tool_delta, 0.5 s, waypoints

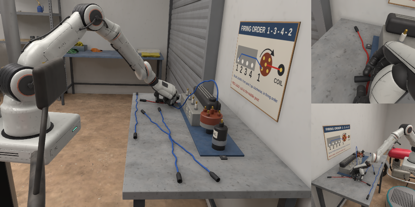R 84 474 1376, 2 90 44, 100 0 -5, 14, tips 24 41 154, 24 92 156, 9 62 105, -14 57 94, -30 55 84. Base. Camera 474, 1 33 94, 100 -4 0

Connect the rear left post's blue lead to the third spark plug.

R497499503501500500492t500505500i500497500m500500500r500500500l500500500 B500500500
